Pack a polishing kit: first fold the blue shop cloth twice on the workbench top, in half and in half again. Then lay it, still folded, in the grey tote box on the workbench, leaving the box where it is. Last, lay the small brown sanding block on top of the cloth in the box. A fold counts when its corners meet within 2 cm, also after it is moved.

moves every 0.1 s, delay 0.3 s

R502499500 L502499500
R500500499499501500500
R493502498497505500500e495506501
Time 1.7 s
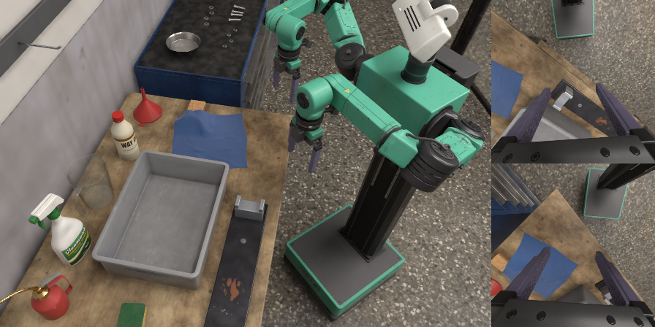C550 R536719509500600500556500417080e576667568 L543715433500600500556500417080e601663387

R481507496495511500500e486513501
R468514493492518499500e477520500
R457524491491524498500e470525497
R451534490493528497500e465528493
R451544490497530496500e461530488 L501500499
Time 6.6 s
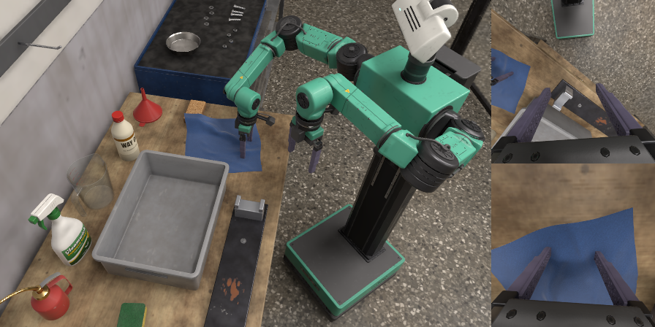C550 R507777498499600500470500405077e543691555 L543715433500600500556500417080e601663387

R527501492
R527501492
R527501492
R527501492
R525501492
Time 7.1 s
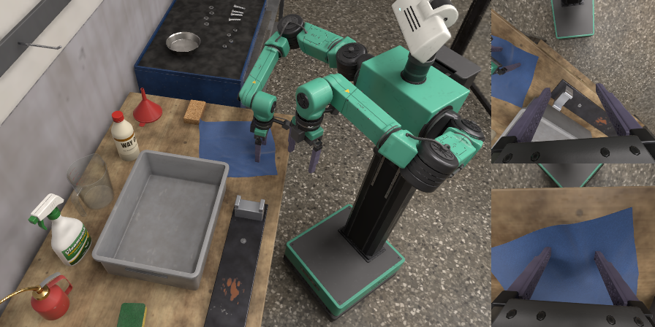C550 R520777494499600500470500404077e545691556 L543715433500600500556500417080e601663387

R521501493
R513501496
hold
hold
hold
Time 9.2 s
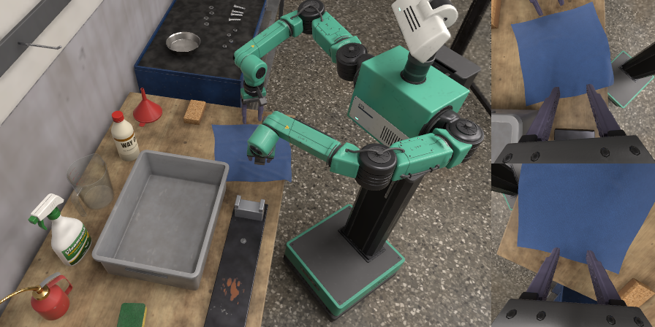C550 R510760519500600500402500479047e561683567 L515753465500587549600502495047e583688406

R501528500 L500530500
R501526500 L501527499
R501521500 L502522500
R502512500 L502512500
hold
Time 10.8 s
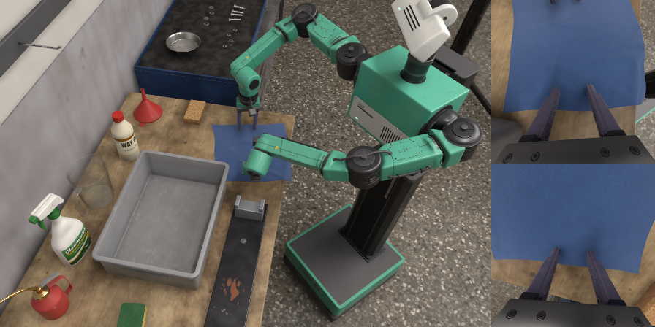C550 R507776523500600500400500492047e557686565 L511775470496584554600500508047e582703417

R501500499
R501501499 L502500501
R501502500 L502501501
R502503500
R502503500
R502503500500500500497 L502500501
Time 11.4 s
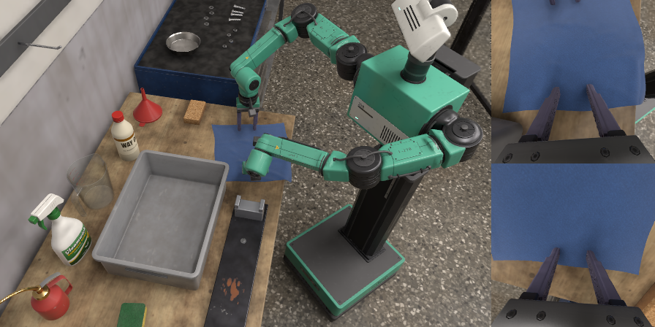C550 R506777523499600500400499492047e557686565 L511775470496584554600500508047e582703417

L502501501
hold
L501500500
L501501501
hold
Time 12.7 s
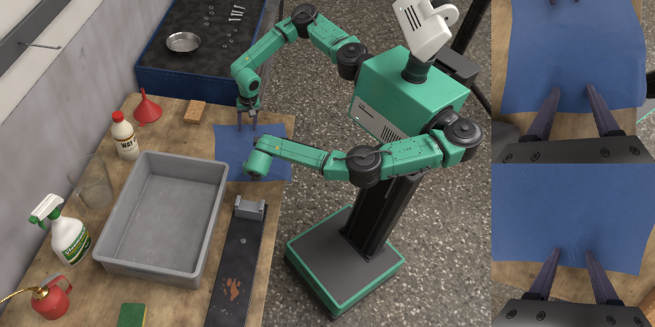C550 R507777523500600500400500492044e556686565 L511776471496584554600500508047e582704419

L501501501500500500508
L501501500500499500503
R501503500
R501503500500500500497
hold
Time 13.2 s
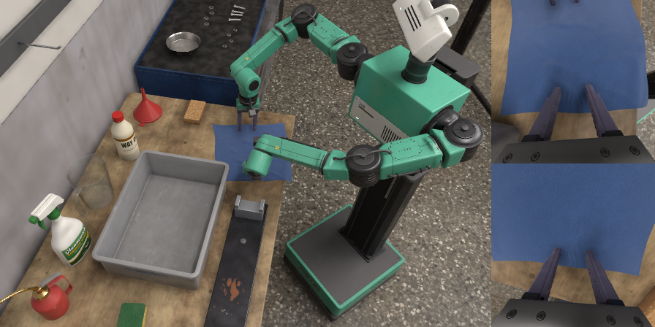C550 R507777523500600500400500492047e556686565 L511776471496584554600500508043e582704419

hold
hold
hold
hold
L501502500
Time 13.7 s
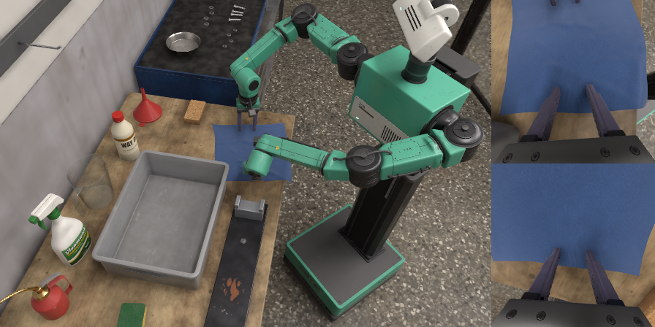C550 R507777523500600500400500493045e556686565 L511776471495584554600500508046e582704419

hold
R501502500
hold
R501503500500500500490 L501502501500500500490
R501503501500500500490
R501503502500499500490 L501502501500500500490
R501503503500499500490 L500502501499500500490
R500503504500500500490 L500502501499500500490
R500503504501500500490 L501501501500500501490
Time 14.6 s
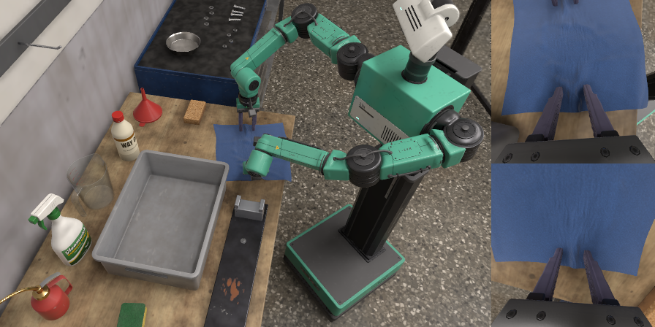C550 R507777523500600500400500492035e556686565 L511776471496584555600500508037e582704419

R501503504501500500490 L501501501500500500490
R501503504500500500490 L501502501500500500490
R501503504500500500492 L501501502500500500492
R501503504501500500494 L501501501499500500492
R501503504
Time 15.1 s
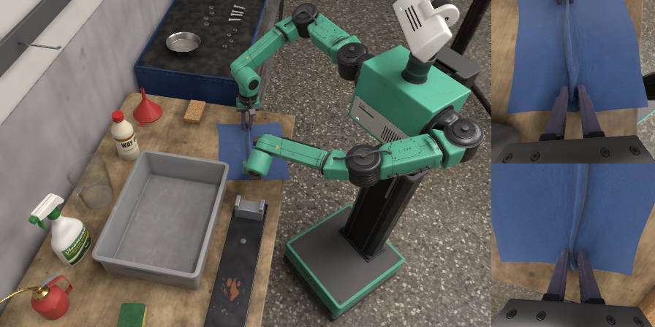C550 R507777524500600500400500492013e556686565 L511776472496584555600500508016e582704419

R501503503500500500495 L501501501500500500495
hold
L501501500
hold
R498497502501500501500 L499496500499500501500
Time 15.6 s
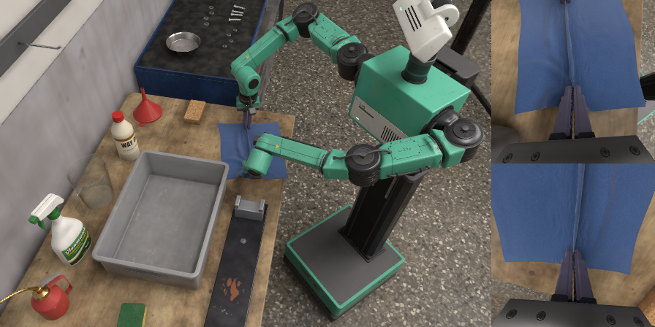C550 R507777525500600499400500492002e557686565 L511776472495584555600500508002e582704420

R494487502501499503500 L496488500499500503500
R487475499500498505500 L491477499499498505500
R481467498499497508500 L487469498499497508500
R475465497498496510500 L483466497499496511500
R470467497498495512500 L481467498499494512500
R467469498498494513500 L478469499499494512500
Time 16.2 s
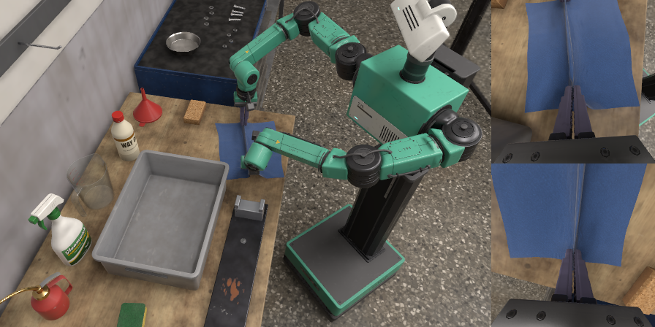C550 R502771525495600499401495490002e559685566 L507770472490584553599505510002e582701417

R465469498498494513500 L477470500498494513500e498484496
R466470498498494513500 L477470500498494513500e500481497
R466471497498494513500e495503498 L478470499498493513500
R469475497498492512500 L483475499498492512500
R474484499498491511500 L491486502497490511500
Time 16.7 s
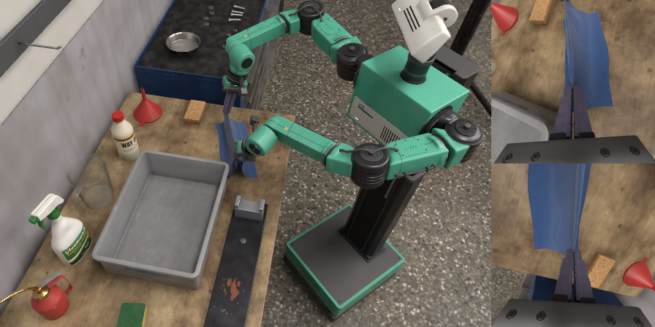C550 R485754524474596494405473481002e560684567 L496753472467581548594527519002e582693411

R491496503499492508500 L505497506498492508500
R516510509500496502500 L524510511500496502500
R534516512501499498500e512497504 L537517513502499497500e506520483
R540516513501500497500e526496509 L542517513502500496500e510548481
R539518512501500497500 L538517511502500496500e514560487
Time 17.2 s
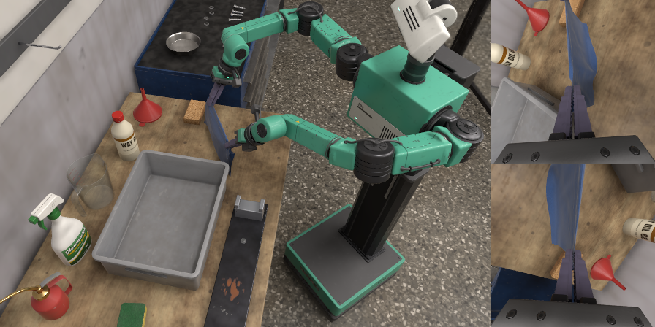C550 R473747524459590486415457470002e560685567 L491746474447576539585544530002e583685408

R536522511501500496500 L533520509501500497500e515555496
R530525510501500496500 L528524509500500498500e515545502
R526530510501500497500 L524527508500500498500e515538504
R524530509501500498500 L523527508501500498500e515534506
R523528507 L523526507e518533507
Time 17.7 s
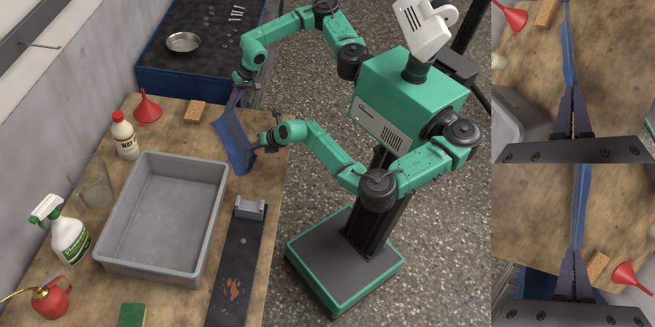C550 R492757530464593488413462469002e573682571 L510756480452578541587537531002e589706401

R521524506500500499500 L521523506500500499500e518530509
R518519505500500499500 L517519505e516525509
R512512504500500499510 L512512503500500500510e512518508
R506504502 L506504501e508511506
R502498500501500500517 L503498500500499500515e504507505
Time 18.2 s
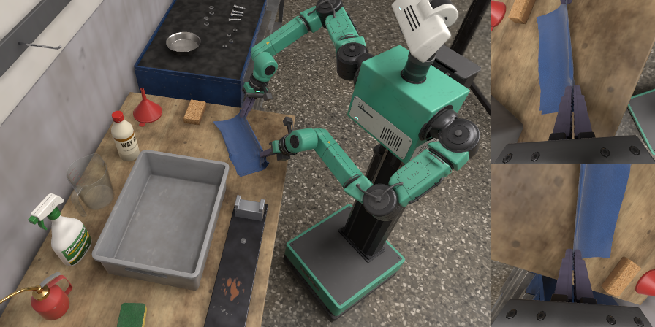C550 R503772534467594488412465469002e578681572 L521770484455579542589535531002e598724404

R503496500 L503496501e503506505
R504496501 L504496501e503506505
R505496501 L505496501e504505504
R506492501501500497500 L506492502501500497500e502504506
R508483502502500492500 L507483502503500493500e498502509
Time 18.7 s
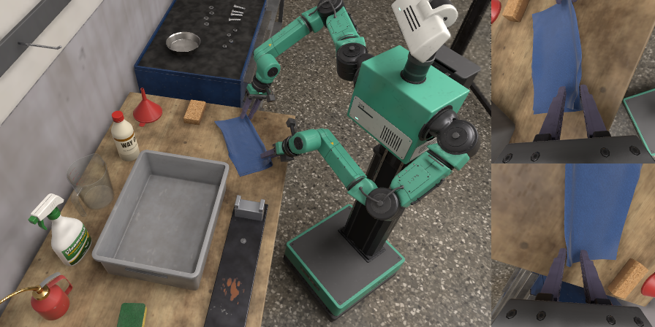C550 R505773535468594489412466468025e579681572 L523772485454579541588534532025e602731407

R507476502503504489506 L512474495504501490504e501504508
R505474502502510488500 L518468481504500489500e505504499
R501478500501516490510 L522469466503500492509e510502485
R496485499500522493500 L523473454501500496500e516499472
R492491499499525495508 L524476447500500499506
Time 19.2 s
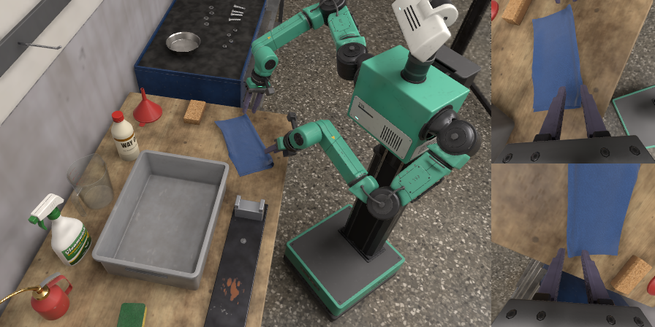C550 R508764537480598494406479474031e579679572 L529762482465582546592521533029e604734409

R491492499498526496500 L524477446
R491492500498526497508 L524477446499501499506
R492493501498526497500 L523477446
R491495500498528497500 L523481448
R489497499498532496500 L522487452
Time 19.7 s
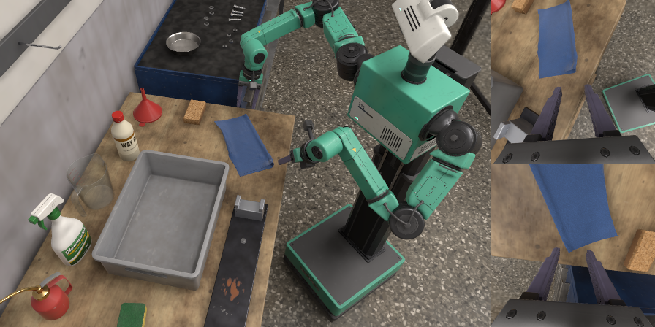C550 R505759536489599498401489513054e573679571 L539750459467582547592518534046e614733396

R487500499498535495500 L520492455
R486501500498536495500 L518494456
R487501500498535496500 L518494459
R489501500498533496500 L517495462
R492501500498528497500 L515496468
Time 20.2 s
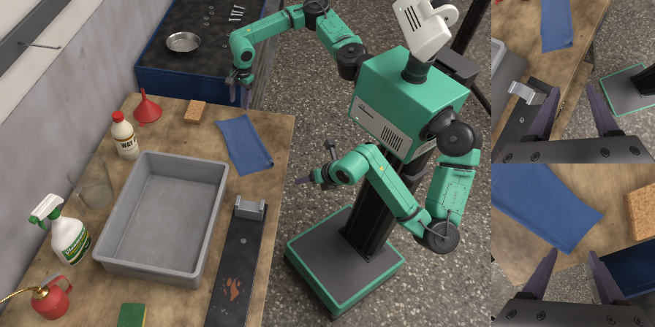C550 R498758536496600498424498565055e565681568 L550742433468582547593518533046e629729383

R494500500499520498500 L511497476
R496499499500512499500 L507498486
R499499500500505500500 L503499494
L502499498
hold
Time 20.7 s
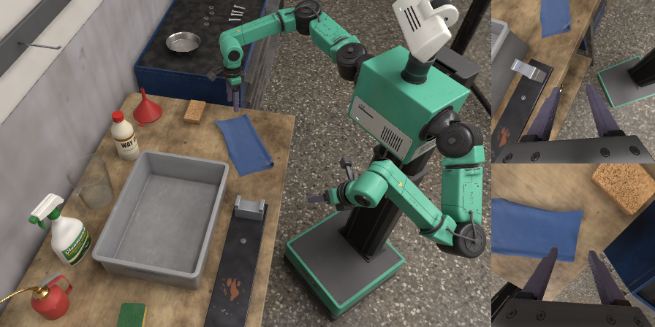C550 R493759536501600496464504593055e557683565 L557740417468582547593518533046e642725377

hold
R501506498
R500514497500499500500 L501500500
R500520496
R501523497500498500500
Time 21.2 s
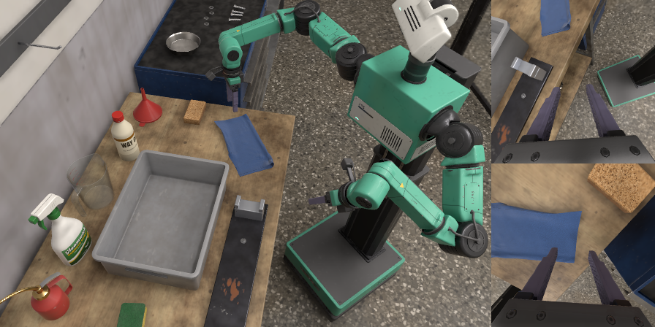C550 R492759536501600496467504594055e557683565 L557740416468583546593518533046e642724377

R501524498
R501523498
R501519498
R501514499
R502507500
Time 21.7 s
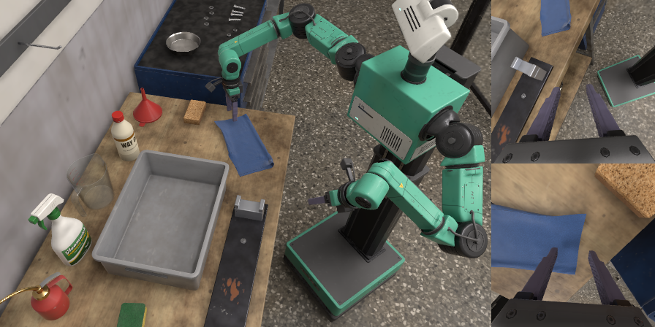C550 R492771535502600496464505593055e554685563 L557740416468583546593517533046e642724377

hold
hold
R501499500
hold
R501501499
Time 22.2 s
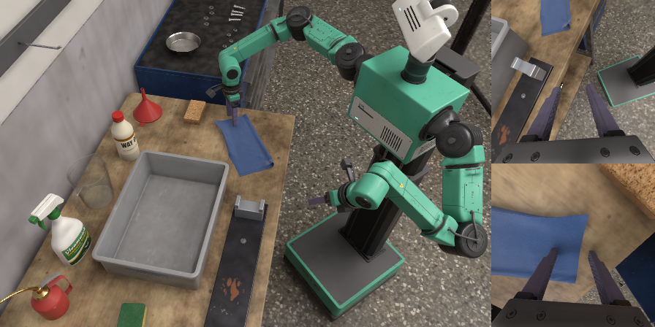C550 R492776535502600496464504593055e552687562 L557740416468583546593517533046e642724377

R501502499
R501502500
R501502500
R502504500
R502506500
hold
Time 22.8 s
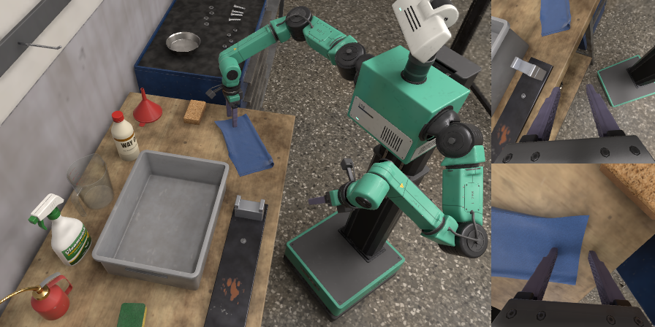C550 R492777534502600496464504593055e552687562 L557740416468583546593518533046e642724377

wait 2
R502505500
hold
R502505499498499499489
R503504497
R504504494497500499482
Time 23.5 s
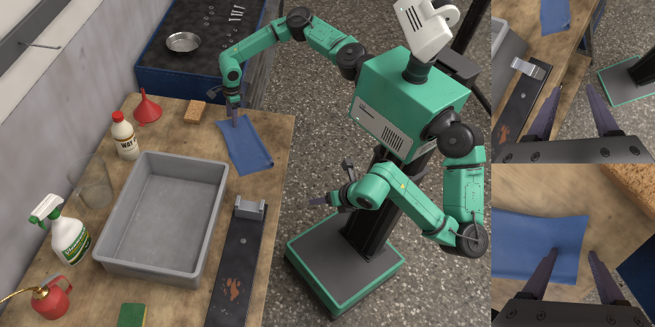C550 R492777534501600497464503593055e551687562 L558740416468583547593518533046e642724377

R505504491
R505504490497500498490
R505504489496500498490
R505504490495500498490
R505504488493499497490
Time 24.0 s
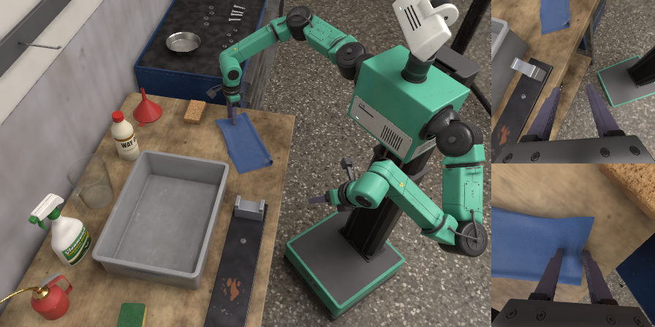C550 R492777534501600496464504593027e552687562 L557740416468583546593518533046e642724377

R505504488494499497491
R505504487495500498491
R505504487496499499491
R504504490497499499495
R503504493498500499495
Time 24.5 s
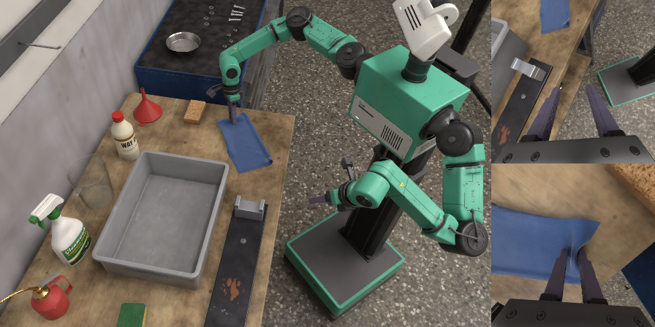C550 R493777532504599489465511593011e552687562 L558740416468583546593518533046e642724377

R503504493498500499494
hold
hold
hold
hold
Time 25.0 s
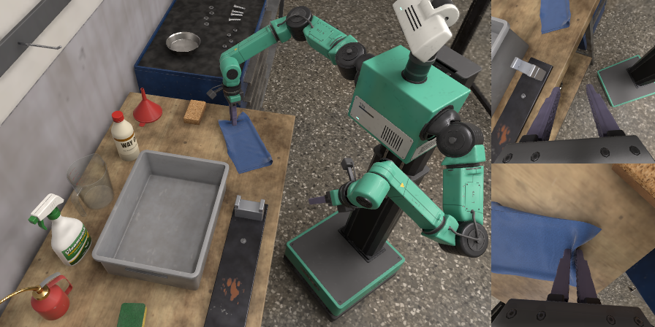C550 R493777531504599489465512593008e552687562 L558740416468583546593518533046e642724377

R503493493501500500500
R505487488504499501500
R505479487507500503500
R507474487508500504500
R509471485507500503500
R509472481506500502500
R509475477505500501500
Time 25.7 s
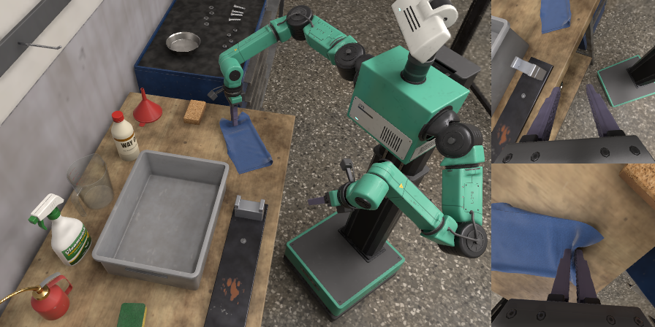C550 R495773527502600494464506593008e552686563 L557740416468583546593517533046e642724377

R510477475504500501500
R511481473505500502500
R512485472506500502500
R510488477505501502500
R507492483504500501500
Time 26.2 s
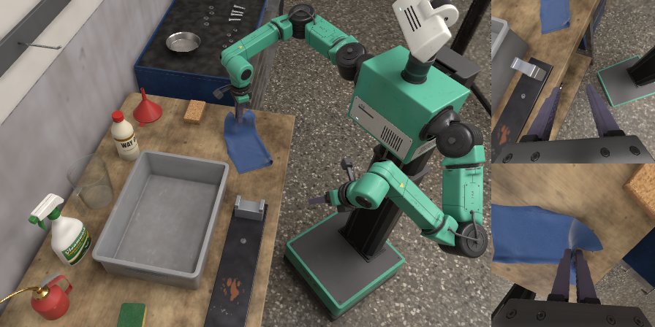C550 R499759517498600505464494593008e552685562 L557740416468583546593517533046e642724377

R505496491
hold
hold
hold
hold
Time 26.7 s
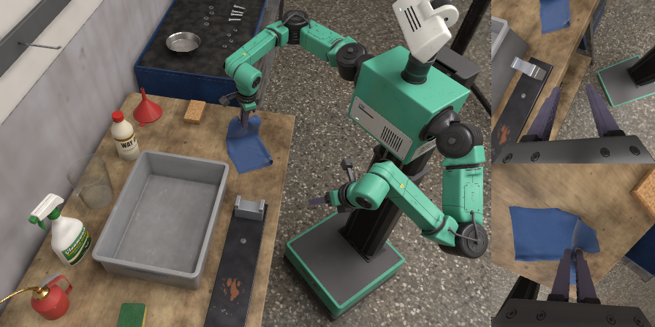C550 R503754506495599513464486592008e546688558 L557740416468583546593517533046e642724377

hold
hold
hold
R504502491502500501500
R508505482504500502500
R511507474506500503500
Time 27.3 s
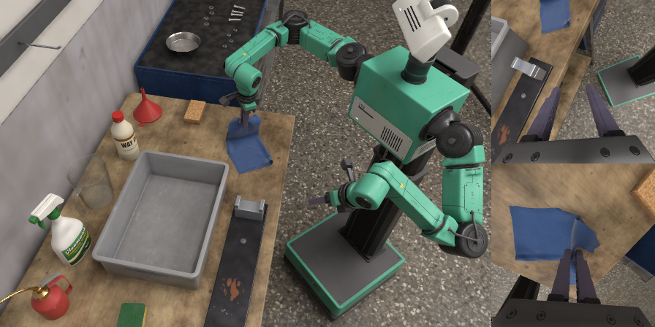C550 R503754506495599513464486592008e546688558 L557740416468583546593517533046e642724377

R512510470507500503500
R512515471507500503500
R511519475507500503500
R510520480506500502500
R508520483505500502500e488511477
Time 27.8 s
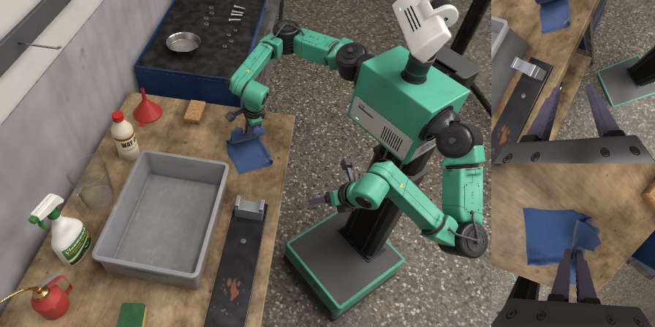C550 R507758495491597522465476590008e539693550 L557740416468583546593517533046e642724377

R506519486e491508480
R505517489501500501500
R505516491501500501500
R504514493
R503508496
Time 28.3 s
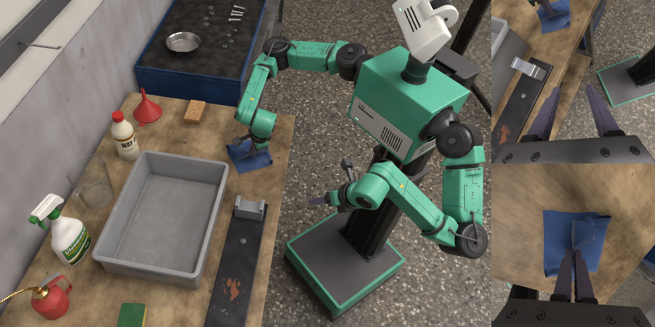C550 R511769485488594531466467588004e531700537 L557740416468583546593517533046e642724377

R501502499500500500500
hold
hold
hold
hold
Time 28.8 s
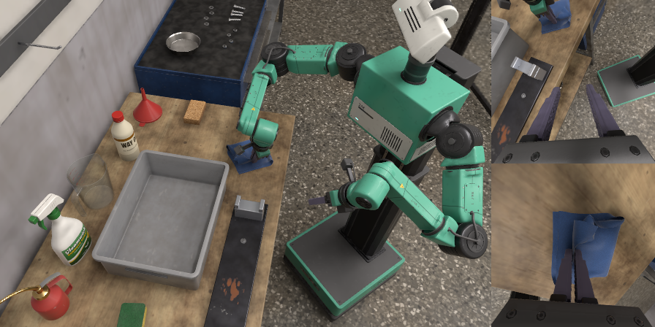C550 R512774482487594532466465588004e530702533 L557740416468583546593518533046e642724377

hold
R501499501
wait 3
R500500503
R499500504499500500514
R500500503495500498500
R501499502491500497533
R501498502488500495500
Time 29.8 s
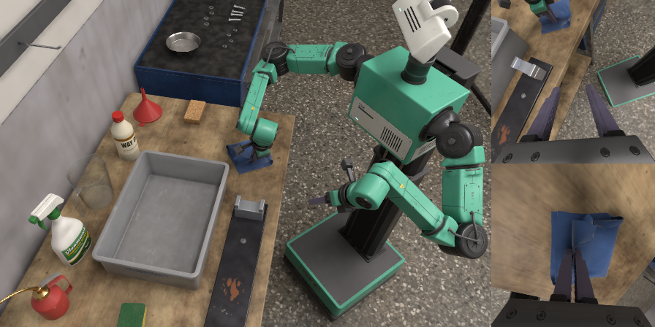C550 R512774483487594532466466588004e531702534 L557740416468583546593517533046e642724377

R500498502485500494518
R500499503484500494500
R501500501484500494500
R504501492489500496500
R507504484
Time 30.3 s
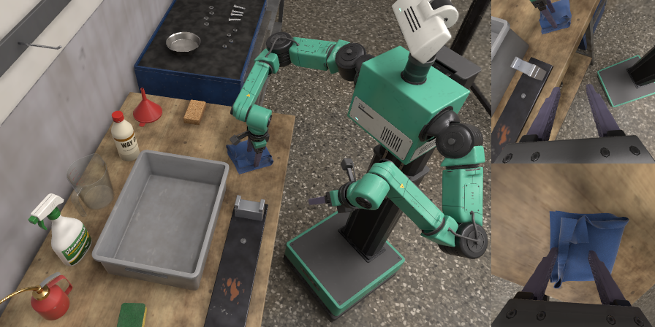C550 R511773484495599512464487593055e534699543 L557740416468583547593517533046e642724377

R509504476
R510502474
R511497475
R509492479
R504480494
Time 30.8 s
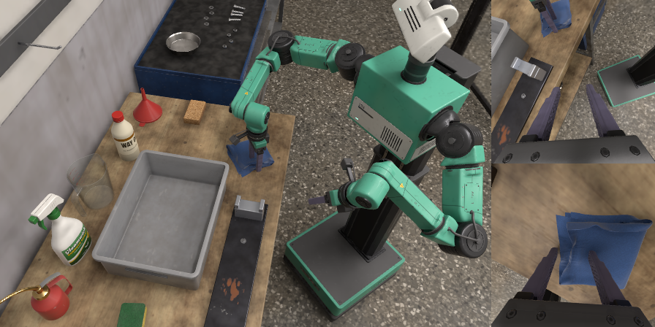C550 R514775477500600500464500593055e536699545 L557740416468583546593517533046e642724377

R498470510
R495472518
R495481517
R497490510
hold
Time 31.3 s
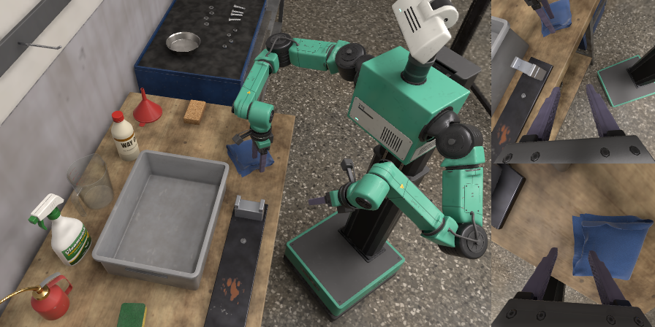C550 R516766473500600500464500593055e534699542 L557740416468583547593517533046e642724377

hold
hold
R495506505499500503482
R488512510498500506461
R485517513497500508500
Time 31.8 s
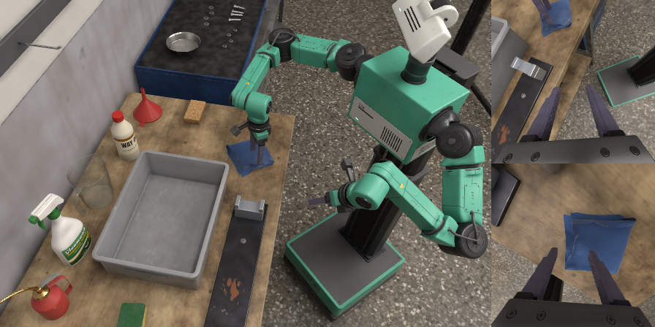C550 R514763477500600500464500593055e536697545 L557740416468583546593517533046e642724377

R485519512497500508500
R489520507498500505500
R493518502
R493512496500500501500
R492506492
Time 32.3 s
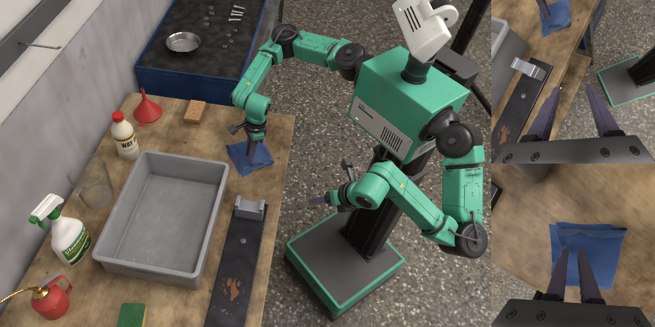C550 R507771482489599496464500593016e539696549 L557740416468583546593518533046e642724377

R491501490
R491499490
R492499491
R492500491
R492500491
